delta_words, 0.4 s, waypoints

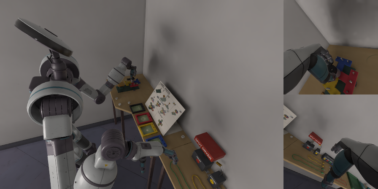R 91 633 307, 34 93 -15, 92 -30 24, 119, tips 21 -14 152, 30 130 154, 6 130 155. L -76 867 1426, -1 100 0, -32 0 -95, 45, tips 21 -26 153, 34 -90 154, 9 -91 154. Base. Camera 1019, 2 62 78, 100 -3 0

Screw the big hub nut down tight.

R right 0t500500500i500500500m500500500 L left 4 down 13 near 1 open 2t500501500i500499500m500500500 B500500500
